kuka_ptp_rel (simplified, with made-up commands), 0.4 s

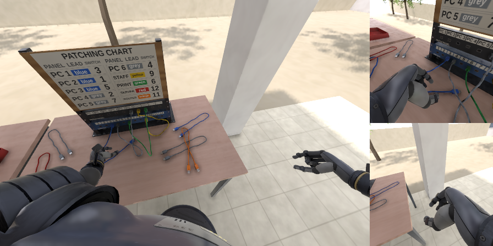R joints -12 41 25 118 73 -69 25, 448 -336 992, 9 64 -77, 99 -14 0, 17, tips 15 25 124, 15 69 126, 6 43 74, -10 40 66, -22 39 60. L joints -48 11 30 132 -5 -44 101, 295 474 882, 69 -6 -72, -9 -100 0, 18, tips 15 -24 124, 15 -70 125, 6 -43 74, -10 -41 67, -21 -39 60. Torso joints 754. Base. Head 18 50. Camera 123 24 1462, 61 20 -76, 31 -95 0

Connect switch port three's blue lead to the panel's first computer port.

R: PTP_REL {A1 0.02, A2 0.08, A3 0.11, A4 0.06, A5 0.09, A6 -0.09, A7 0.09}
R: GRIP(16.5)
L: PTP_REL {A1 4.67, A2 2.42, A3 -4.58, A4 -7.47, A5 -1.95, A6 4.32, A7 -0.45}
SET_torso({t1 -1.0})
